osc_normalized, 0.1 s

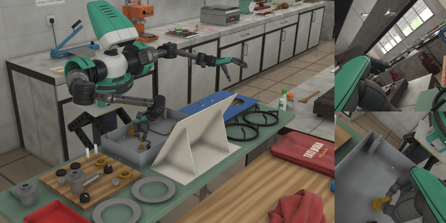R 478 -203 64, 0 0 -100, -100 4 0, 3, tips 16 34 124, 16 59 125, 7 45 63, -10 43 56, -22 42 50. L 556 495 222, 64 30 -71, -64 -30 -71, 96, tips 15 12 123, 21 -106 124, 4 -106 125, -13 -107 122, -28 -104 102. Base. Camera 1584 -1305 872, -60 70 -40, 76 65 0

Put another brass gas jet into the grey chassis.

[0.006, -0.002, -0.019, 0.001, -0.006, 0.008, 1.00, 0.000, 0.000, 0.000, 0.000, 0.000, 0.000, 0.000, 0.000, 0.000, 0.000, 0.000, 0.000, 0.000, 0.000, 0.000, 0.000, 0.000, 0.000, 0.000, 0.000, 0.000, -1.00, 0.000, 0.000, 0.000, 0.000, 0.000, 0.000, 0.000, 0.000, 0.000, 0.000, 0.000, 0.000, 0.000, 0.000, 0.000, 0.000, 0.000, 0.000]
